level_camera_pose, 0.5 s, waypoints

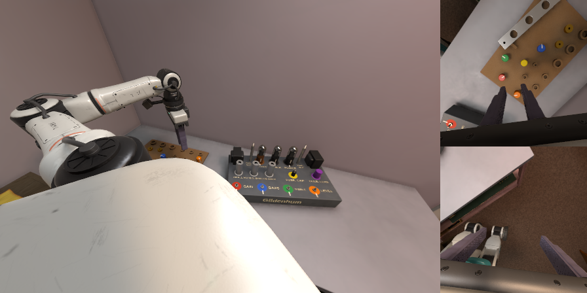R 352 246 -193, 0 100 0, 47 0 -88, 128. L -160 396 489, 1 100 0, -48 0 88, 35. Base. Head 62 40. Camera 1339, 0 64 77, 100 0 0
R588562202500600500547500412128 L460599372501600500452500588035 B500500500 E500500

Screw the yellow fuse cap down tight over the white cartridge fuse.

L444613376500600500432500573035
